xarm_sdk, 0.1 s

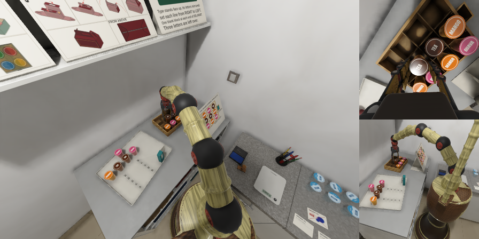R 802 33 927, -1 0 -100, -29 -96 1, 52. Base. Camera 56 167 1752, 62 -21 -76, -32 -95 0
arm.set_servo_cartesian([801.8, 32.8, 926.8, 179.7, 0.3, -17.1])
arm.set_gripper_position(335)
base.move(0.0, 0.0, 0.0)

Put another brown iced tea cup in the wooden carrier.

arm.set_servo_cartesian([802.2, 33.2, 904.8, 179.7, 0.0, -17.1])
arm.set_gripper_position(278)
